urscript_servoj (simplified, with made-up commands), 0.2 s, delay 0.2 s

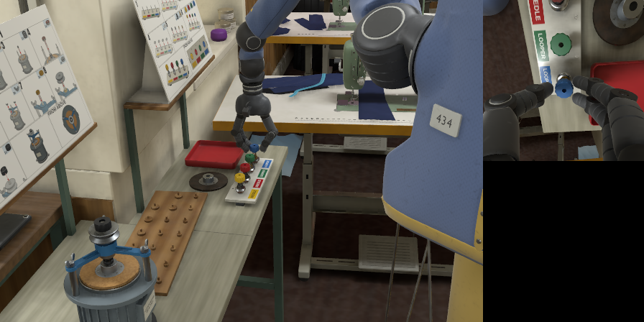R joints 55 135 -116 104 -35 12 119, -113 -901 81, -1 0 -100, 50 -86 0, 30, tips 0 -28 176, 15 24 178, -15 26 177. Torso joints 746. Base. Camera 1062 539 936, -55 -71 -44, -78 63 -4
servoj([0.9599, 2.3610, -2.0256, 1.8125, -0.6154, 0.2127, 2.0709])
rq_move(205)
set_thumb([0.000, -0.028, 0.176])
set_index([0.015, 0.024, 0.178])
set_middle([-0.015, 0.026, 0.177])
set_torso([0.746])
set_base([0.000, 0.000, 0.0000])

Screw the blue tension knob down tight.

servoj([0.7963, 2.3077, -2.0485, 1.8194, -0.4248, 0.2532, 1.3135])
rq_move(199)
set_thumb([0.000, -0.029, 0.177])
set_index([0.015, 0.027, 0.178])
set_middle([-0.015, 0.027, 0.178])
set_base([0.000, 0.000, 0.0004])
